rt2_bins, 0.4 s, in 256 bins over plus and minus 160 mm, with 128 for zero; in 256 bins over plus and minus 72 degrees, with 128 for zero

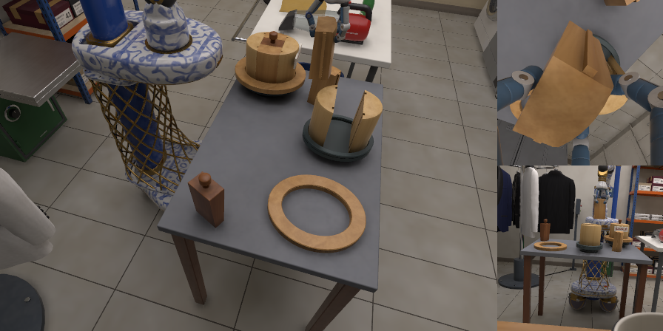R 587 -45 1118, 8 0 -100, 99 8 8, 56, tips 0 -47 147, 27 16 145, -25 16 144. Base. Camera 579 -902 1540, -15 62 -77, 96 27 3

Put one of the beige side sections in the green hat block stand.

0 154 130 136 122 128 183 182 128 128 128 128 128 128 128 128 128 128 128 128
